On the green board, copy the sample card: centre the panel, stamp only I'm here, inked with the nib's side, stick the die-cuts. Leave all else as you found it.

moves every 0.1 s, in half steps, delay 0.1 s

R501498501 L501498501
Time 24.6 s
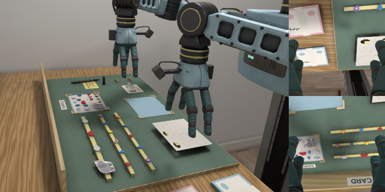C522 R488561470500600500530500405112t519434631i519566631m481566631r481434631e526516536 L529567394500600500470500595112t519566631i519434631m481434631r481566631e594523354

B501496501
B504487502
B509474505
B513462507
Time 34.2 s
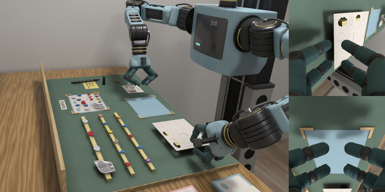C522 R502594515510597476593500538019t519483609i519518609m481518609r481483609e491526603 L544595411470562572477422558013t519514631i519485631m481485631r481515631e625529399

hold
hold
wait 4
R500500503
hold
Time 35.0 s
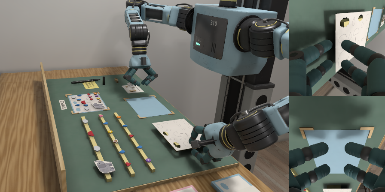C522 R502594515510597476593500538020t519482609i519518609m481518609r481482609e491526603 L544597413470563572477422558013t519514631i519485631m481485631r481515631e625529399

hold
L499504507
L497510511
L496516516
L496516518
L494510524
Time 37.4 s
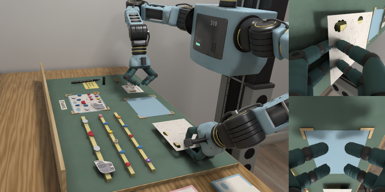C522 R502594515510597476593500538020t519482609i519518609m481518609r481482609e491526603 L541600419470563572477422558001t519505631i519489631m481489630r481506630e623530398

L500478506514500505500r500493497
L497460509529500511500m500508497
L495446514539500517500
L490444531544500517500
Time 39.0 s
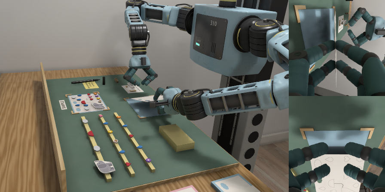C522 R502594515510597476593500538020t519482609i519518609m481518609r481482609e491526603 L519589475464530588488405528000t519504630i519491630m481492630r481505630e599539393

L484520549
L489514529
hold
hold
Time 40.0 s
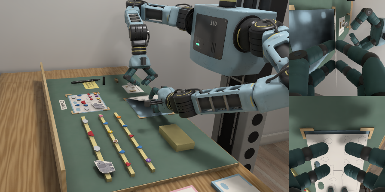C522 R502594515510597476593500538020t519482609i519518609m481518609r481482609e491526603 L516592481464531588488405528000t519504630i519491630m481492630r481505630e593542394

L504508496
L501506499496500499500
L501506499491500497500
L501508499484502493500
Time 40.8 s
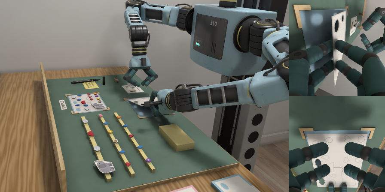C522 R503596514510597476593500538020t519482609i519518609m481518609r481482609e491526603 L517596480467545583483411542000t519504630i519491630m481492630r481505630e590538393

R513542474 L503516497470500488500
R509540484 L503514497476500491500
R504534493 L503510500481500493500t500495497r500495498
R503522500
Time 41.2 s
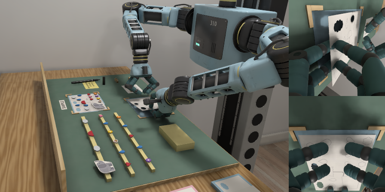C522 R504603510510597476592500538020t519482609i519518609m481518609r481482609e488529597 L517600479470560574478420556000t519504630i519490630m481491630r481505629e583530393

L501502501494500497500
hold
hold
hold
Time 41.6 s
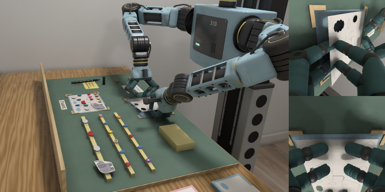C522 R504605510510597476593500538020t519482609i519518609m481518609r481482609e488530596 L517600479471563572477422558000t519504630i519490630m481491630r481505629e581527394

R501500501 L500498503e500510500
R501504501 L499498504500502500500e501512499
R500506500 L499500504r500496499e501514499
R500506500 L497500506e499510499
hold
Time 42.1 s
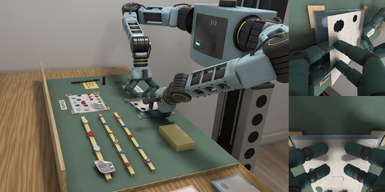C522 R504606510510597476593500538020t519482609i519518609m481518609r481482609e488531596 L517600480472563573477422558000t519504630i519490630m481491630r481505630e581529394

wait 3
R501500501
hold
hold
L504500501
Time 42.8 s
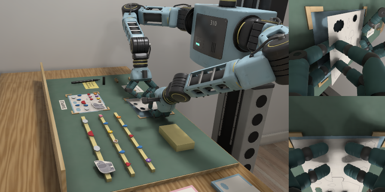C522 R504606510510597476593500538020t519482609i519518609m481518609r481482609e488531596 L516600480472563573477422558000t519504630i519490630m481491630r481505630e581529394

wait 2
L501500501
Lt500496499i500509496m500508496
hold
R503500500
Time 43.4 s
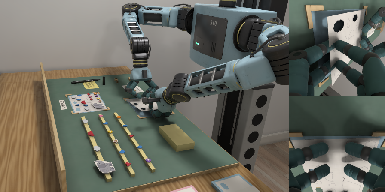C522 R504606510510597476593500538020t519482609i519518609m481518609r481482609e488531596 L517600480472563573477422558000t519504630i519490630m481491630r481505630e581529394

R503502500
R501504501
R501506501
hold
hold
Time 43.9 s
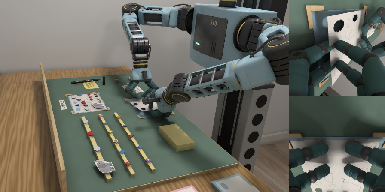C522 R504607510510597476593500538020t519482609i519518609m481518609r481482609e488531596 L517600480471563573477422558000t519504630i519490630m481491630r481505630e581529394

hold
Lt500498499i500504498m500504498r500498499
Lt500499500i500501500m500499500r500499500
Lt500502500i500498500m500498500r500502500
Lt500505500i500496500m500496500r500505500
Lt500509500i500494500m500494500r500508500
Lt500510501i500494500m500494500r500508501
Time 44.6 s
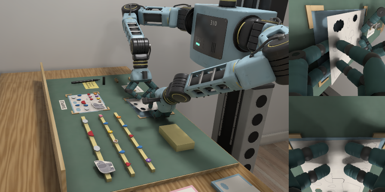C522 R504607510510597476593500538020t519482609i519518609m481518609r481482609e488531595 L517600480472563573477422558006t519509630i519486631m481486631r481509630e581529394

Lt500506501i500498500m500499500
Li500501500
hold
hold
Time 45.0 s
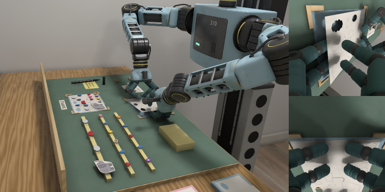C522 R504607510510597476593500538020t519482609i519518609m481518609r481482609e488531595 L517600480472563573477422558014t519515631i519484631m481485631r481514631e581529394

Ri500501501 L504498496
L508498486
L513494471
L519488460e561512491
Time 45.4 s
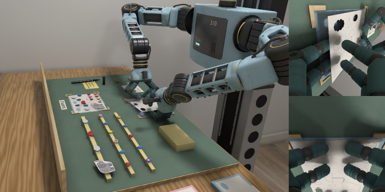C522 R504607510510597476593500538020t519482609i519518609m481518609r481482609e488531595 L517600479472563573477422558013t519515631i519485631m481485631r481514631e582529394

L523472450e576510492
R501502501 L525452441e589508496
R501504501 L525444444e583500499
Ri500501501 L521450454
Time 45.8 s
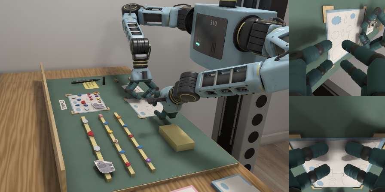C522 R504607510510597476593500538020t519482609i519518609m481518609r481482609e488531596 L521595469471563572477422558013t519515631i519485631m481485631r481514631e595531392

R501506501 L513464471
L507480487
Ri500502501
Rt500500501
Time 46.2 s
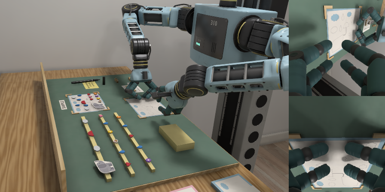C522 R504607510510597476593500538020t519482609i519518609m481518609r481482609e488531595 L523589464472563572477422558013t519515631i519485631m481485631r481514631e604530393

R501504501
L501500501
R501494501t500498501i500503502m500501500r500499500
R501476501
R499450504t500498501e505474510 Le499500499
R493424507i500499500r500499500e509464520
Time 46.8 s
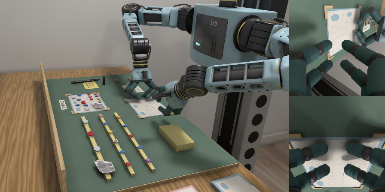C522 R504605510510597476593500538023t519481609i519520610m481518609r481482609e488530596 L523589464472563573477422558013t519515631i519485631m481485631r481514631e604531393

R472424523502484504500i500499499e515466531
R442440544502456513500e522474543
R411466565505432518500t500501499i500499499
R392484579505420521500
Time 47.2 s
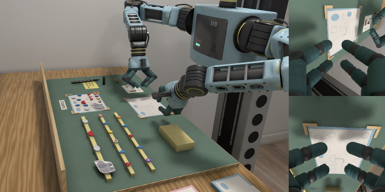C522 R500594513509597477589502546023t519480610i519520609m481519609r481481609e490525601 L523589464472563573477422558013t519515631i519485631m481485631r481514631e604531393

R383496585508414521500
R381500588508412521500
R381502588509412520500
R381502588508412518500
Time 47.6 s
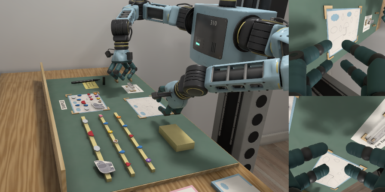C522 R478592529507599485549510587022t519481609i519519609m481519609r481481609e496525610 L523589464472563573477422558013t519515631i519485631m481485631r481514631e604530393

R381502588509412517500
R381502588510412515500e501496501
R381502588512412514500
R381502588513412512500
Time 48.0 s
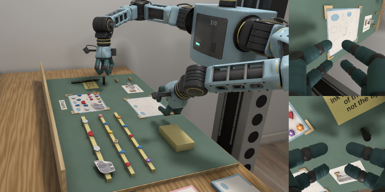C522 R459593542504600491505509600022t519481609i519519609m481519609r481481609e497526612 L523589464472563573477422558013t519515631i519485631m481485631r481514631e604530393

R395510576512422511500
R418526560509440508500
R450540538506462506500
R475548520
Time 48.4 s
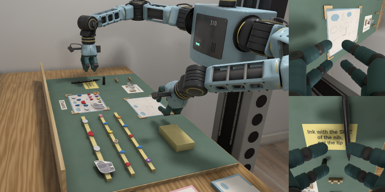C522 R441594556502600498459502591022t519481609i519519609m481519609r481481609e495526609 L523589464472563573477422558013t519515631i519485631m481485631r481514631e604530393

R493540507
R499524501
hold
hold
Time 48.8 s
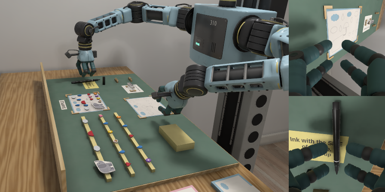C522 R438601558501600500451501587022t519481609i519519609m481519609r481481609e494528607 L523589464472563573477422558013t519515631i519485631m481485631r481514631e604530393

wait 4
R503498500
hold
hold
R501514499 L497498511491500497500t500512500i500488500m500488500r500513500
R501530499 L489498526481500493500t500524500i500476500m500476500r500525500
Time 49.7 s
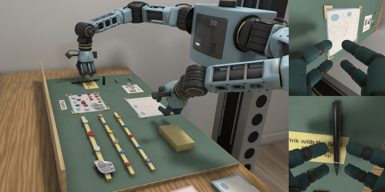C522 R438602558500600500452500588022t519481609i519519609m481519609r481481609e494528607 L523589464472563572477422558014t519515631i519485631m481485631r481514631e604530393

R503544500 L479496552466500487500t500534500i500466500m500466500r500535500
R503544500 L471496572451500482500t500538500i500461500m500461500r500540500
R501532501 L467494587441498478500t500528500i500470500m500470500e309404542
R501516501 L466496591437496476500i500479499m500479499r500522498e293392579
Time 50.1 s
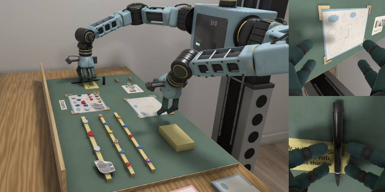C522 R438608558500600500452500587022t519481609i519519609m481519609r481481609e493531606 L519589473479579557471439574087t519553633i519450632m481450632r481550633e590525393

L467500587437496476500t500508499i500489499m500488499r500511499e302396616
Rm500501501 L470506581439498478500t500504499e327422636
Rt500499501 L474514571450498483500m500497500r500502500e365452631
Ri500500501r500500501 L479524560463498487500i500499500e400480614
